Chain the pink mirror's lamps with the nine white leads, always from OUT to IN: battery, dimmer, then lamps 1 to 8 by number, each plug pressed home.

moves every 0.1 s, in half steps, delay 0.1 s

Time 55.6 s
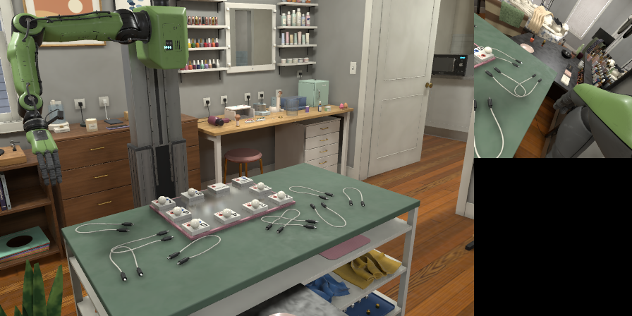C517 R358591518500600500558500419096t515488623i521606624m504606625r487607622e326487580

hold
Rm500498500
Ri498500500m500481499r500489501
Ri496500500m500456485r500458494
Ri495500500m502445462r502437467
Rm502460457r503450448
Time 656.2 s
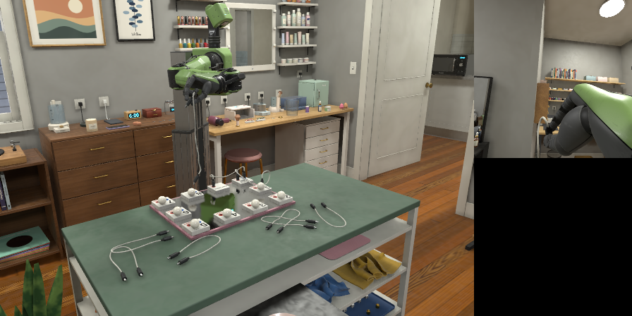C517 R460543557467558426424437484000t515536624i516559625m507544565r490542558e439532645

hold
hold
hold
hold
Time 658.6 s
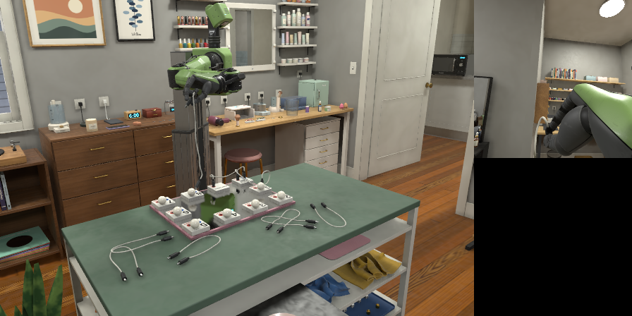C517 R460543557467558426424437484000t515536624i516559625m507544565r490542558e439532645

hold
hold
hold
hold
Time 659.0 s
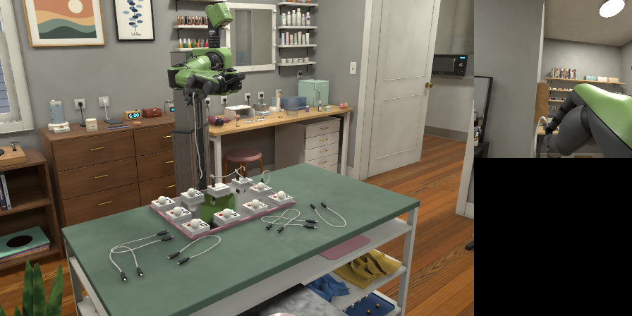C517 R460543557467558426424437484000t515536624i516559625m507544565r490542558e439532645

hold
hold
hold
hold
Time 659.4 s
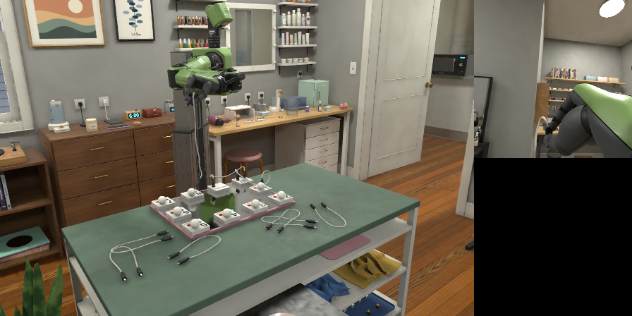C517 R460543557467558426424437484000t515536624i516559625m507544565r490542558e439532645

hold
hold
R508502506506498511500
R514504514514494520500e498498501
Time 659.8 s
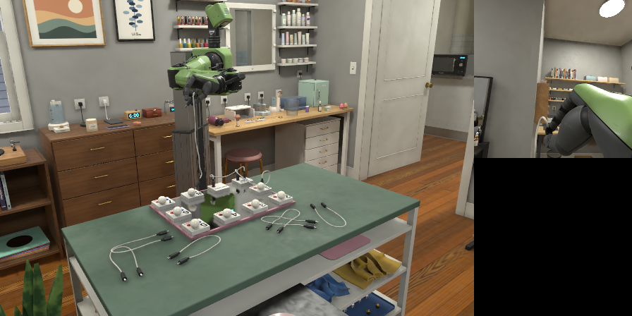C517 R460543557467558426424437484000t515536624i516559625m507544565r490542558e439532645

R521508519519492526500e497492500
R521508522520492527500t502506499
R520520525520490530500t502505499
R519518520520490530500
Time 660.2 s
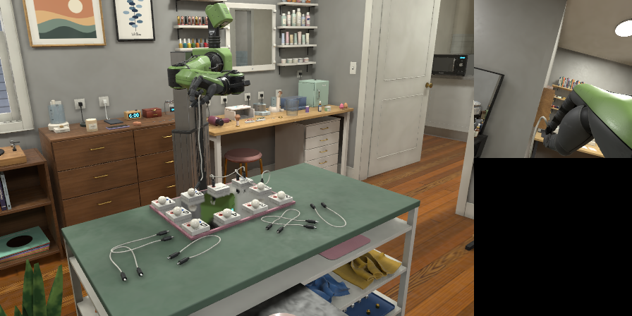C517 R463545561460561432438427471000t516536624i516559625m507544565r490542558e439531645

R517526520523490531500
R515534521524490529500t500505499
R514544523524490529500
R512550524525490526500
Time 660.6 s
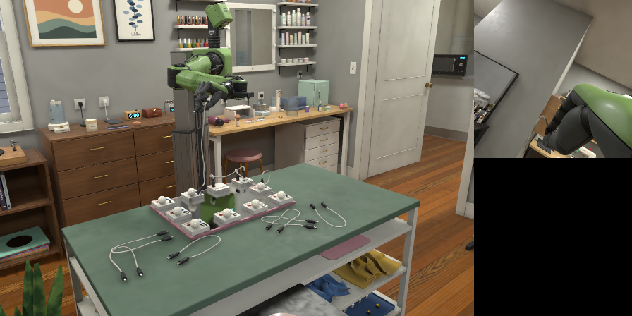C517 R467551565451562438457422455000t516536625i516559625m507544565r490542558e438532645

R513562525526488525500
R516570528526486522500
R524580535524482514500
R534584542522478505500
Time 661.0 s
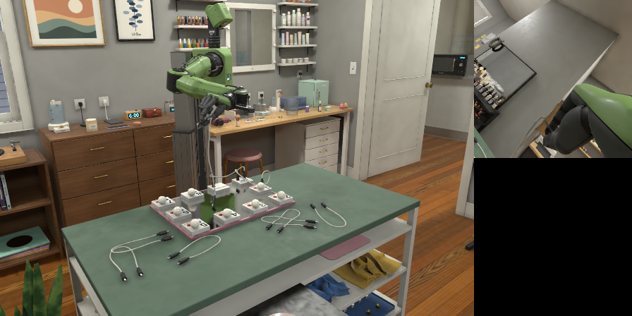C517 R469564571445563445475425438000t516536625i516559625m507544565r490542558e437536646

R544582547519478492500
R551574549515480480500t500506498
R552566548511484470500t500505498
R553556542509488467500
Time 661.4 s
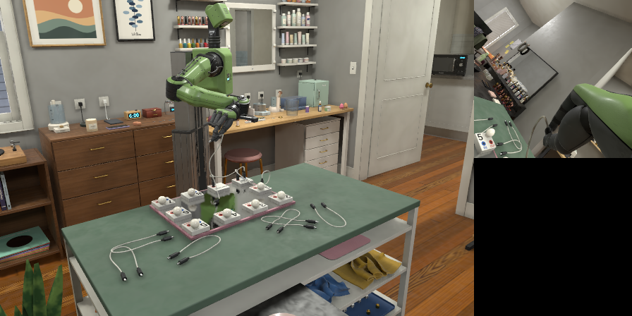C517 R479581580459573446480435427000t516536625i516559625m507544565r490542558e435544648

R552550538508490462500
R550546532507492461500
R547542526505494462500
R545538523505496462500
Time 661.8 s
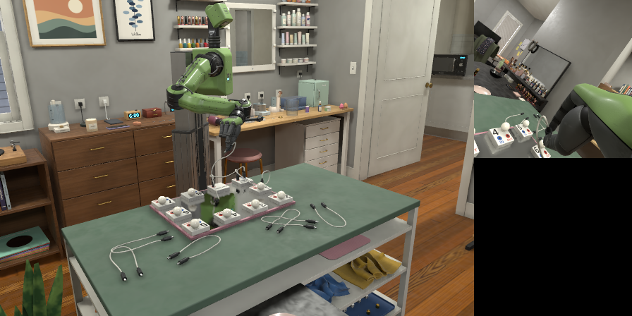C517 R490591588482583447469445423000t516536624i516559625m507544565r490542558e435553651

R545536520507498461500
R544536518507500461500
R542536517507500461500
R538538515507502461500
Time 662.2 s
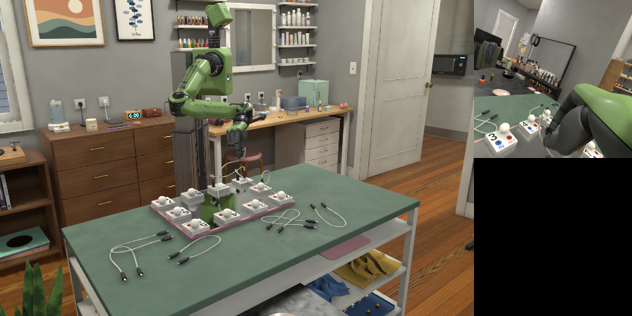C517 R500599592506587450456458421000t516536624i516559625m507544565r490542558e436561654

R536540515508504462500
R533544514509506464500
R530548514509508464500
R527550514509508464500
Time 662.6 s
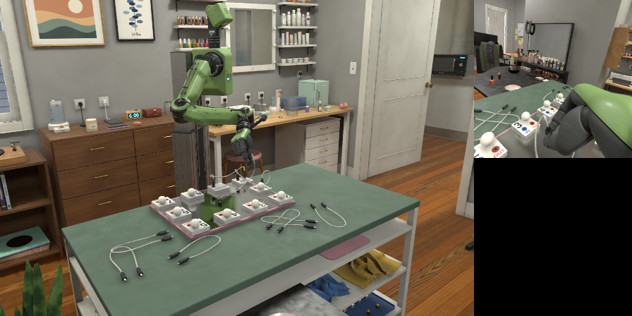C517 R508607594527585454445475421000t516536624i516559625m507544565r490542558e438568658

R521548513510510468500
R517542512510508474500
R511526507506506485500
R504510505502502493500
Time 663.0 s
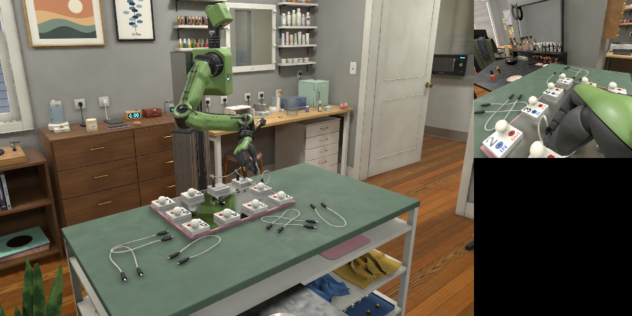C517 R513617597542580457436492423000t516536624i516559625m507544565r490542558e439575662

hold
hold
R500498500
hold
hold
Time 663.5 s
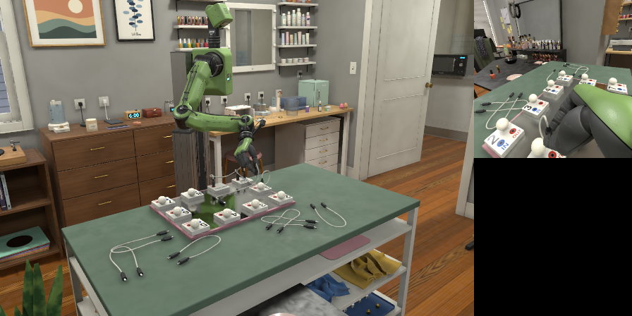C517 R513617597543579457436494424000t516536624i516559625m507544565r490542558e439576662

R500498500
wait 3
R492504494502508499500
R483508486503516497500
R479512484503520497500
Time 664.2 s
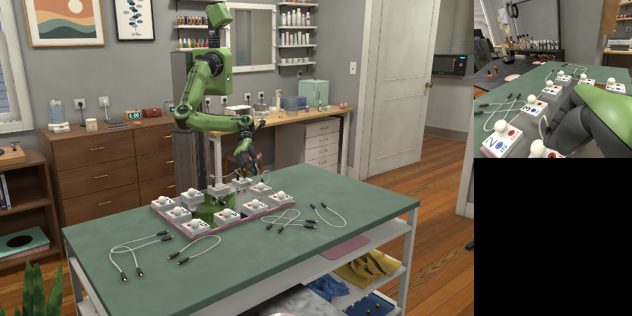C517 R512617596542579456433494426000t516536624i516559625m507544565r490542558e440576662

R479512484503518497500
R479522484
R480530485500500500500
R488536492500488500500
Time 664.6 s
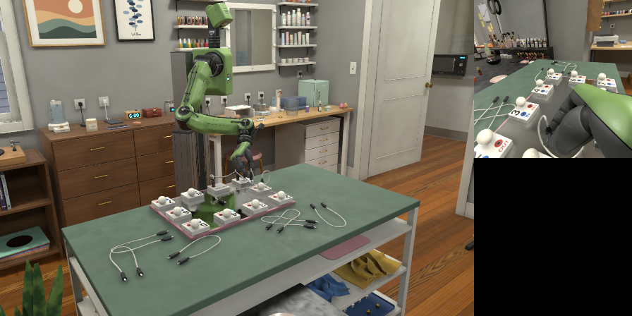C517 R508621593539580453426496433000t516536624i516559625m507544565r490542558e441577663

R499530498500482500500
R509520508500480500500
R517510514500480500500
R521504519500482500500
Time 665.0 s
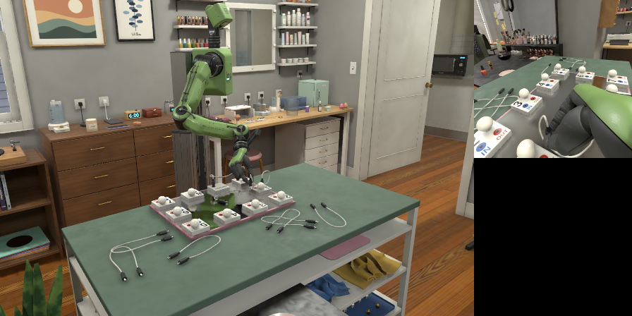C517 R508627593544580458435496424000t516536624i516559625m507544565r490542558e438577664

R521502519500482500500
R517502514500486500500
R512504508500492500500
R507502505502496499500
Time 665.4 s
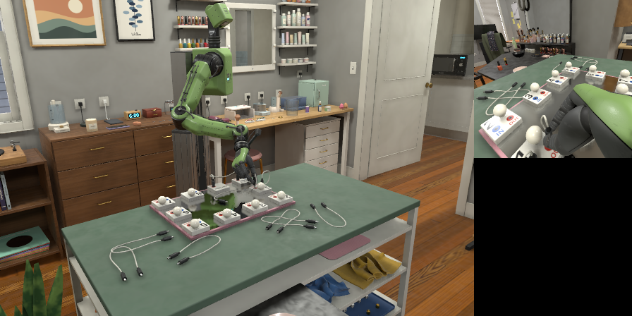C517 R512627596548580463443496418000t516536624i516559625m507544565r490542558e437577664

hold
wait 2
R499500498
R497502500
R497504500500498500500
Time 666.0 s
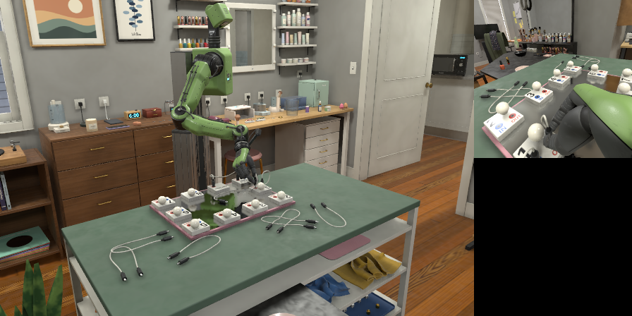C517 R513627597549579464444497417000t516536624i516559625m507544565r490542558e437577664

hold
R500502500
hold
hold
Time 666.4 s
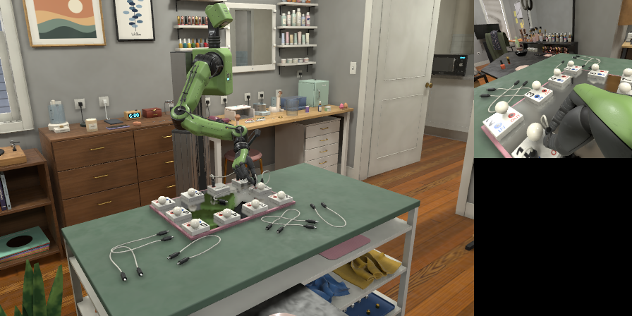C517 R512628596549580464445497417000t516536624i516559625m507544565r490542558e436577664

R500500500
hold
hold
hold
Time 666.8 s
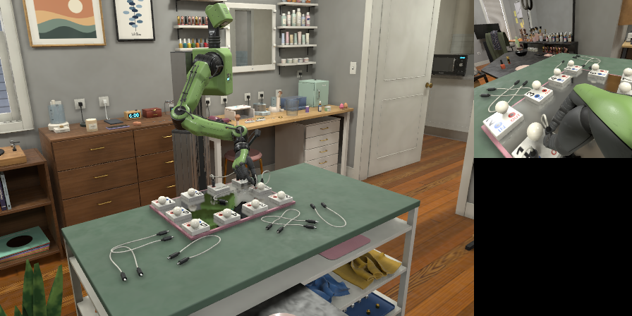C517 R512628596549579464445497417000t516536624i516559625m507544565r490542558e436577664

hold
hold
R500502500500498500500
hold
R500504500500498500500
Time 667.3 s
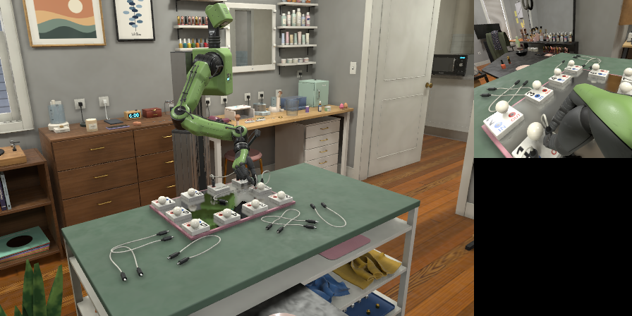C517 R512628596549579465445497416000t516536624i516559625m507544565r490542558e436577664

R500504500501498502500
hold
R500502500500498500500t499506498i501493498
Rt499507498i501492498m500501499r500501499
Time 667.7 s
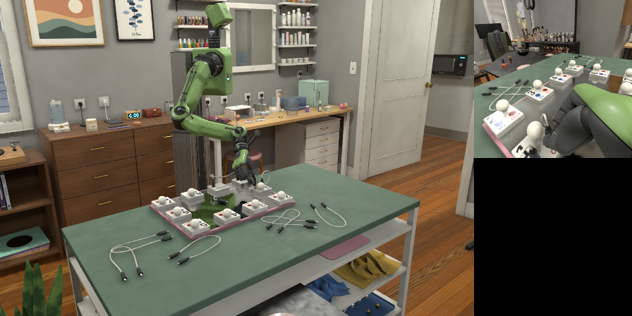C517 R512629597549580465446496416000t516537624i516559625m507544565r490542558e436577665

Rt499509497i501491497r500501498
Rt500512496i502488496m500501498
R500504500t501516495i503485494
R502504499500498500500i503485494
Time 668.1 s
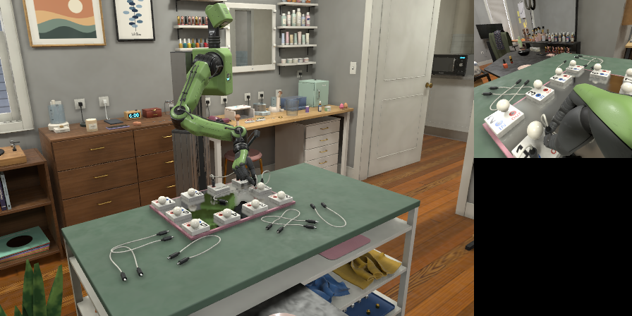C517 R512629597550580465447496415000t515537624i516558625m507545564r490543557e436577664

R502506499
R500506500500498500500t500515494i502485494
R500506500501498502500r500501499
hold
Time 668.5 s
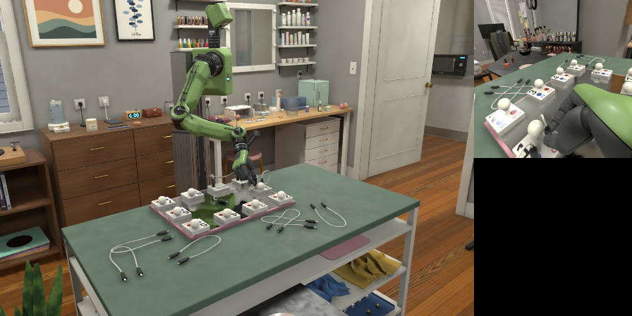C517 R512629597551579466448497415000t516537624i517558625m507545563r490543556e436577665

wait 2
R499506498
R499508498500498500500
hold
R499508498500498500500
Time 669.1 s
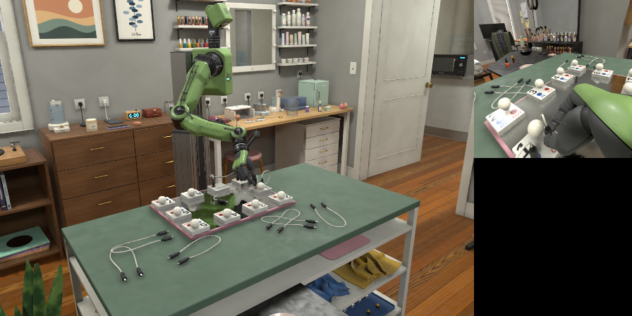C517 R512629597551580467449496414000t515537624i516558625m507545563r490544556e435577665

hold
hold
hold
R500508497501498502500t501517494i502484494
